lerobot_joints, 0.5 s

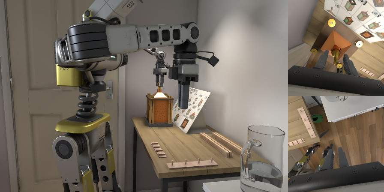R joints 92 49 -82 101 -87 99 29, 449 -223 1087, 0 0 -100, 38 -92 0, 16. L joints 20 130 -56 100 -53 60 18, 217 593 1070, 0 0 -100, 71 -70 0, 45. Torso joints 486. Base. Camera 496 -850 1199, -26 95 -14, 96 27 2
{"right_j1.pos": 91.8, "right_j2.pos": 49.4, "right_j3.pos": -81.8, "right_j4.pos": 101.1, "right_j5.pos": -86.9, "right_j6.pos": 99.1, "right_j7.pos": 29.4, "right_grip.pos": 14, "left_j1.pos": 20.4, "left_j2.pos": 130.2, "left_j3.pos": -56.2, "left_j4.pos": 99.8, "left_j5.pos": -52.7, "left_j6.pos": 60.1, "left_j7.pos": 18.1, "left_grip.pos": 41, "t1.pos": 485.6, "forward.pos": 0.0, "left.pos": 0.0, "turn_left.pos": 0.0}

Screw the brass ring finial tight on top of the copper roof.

{"right_j1.pos": 91.8, "right_j2.pos": 49.4, "right_j3.pos": -81.8, "right_j4.pos": 101.0, "right_j5.pos": -86.9, "right_j6.pos": 99.0, "right_j7.pos": 29.3, "right_grip.pos": 14, "left_j1.pos": 20.4, "left_j2.pos": 130.2, "left_j3.pos": -56.2, "left_j4.pos": 99.8, "left_j5.pos": -52.8, "left_j6.pos": 60.1, "left_j7.pos": 18.1, "left_grip.pos": 0, "t1.pos": 485.7, "forward.pos": 0.0, "left.pos": -0.1, "turn_left.pos": 0.0}
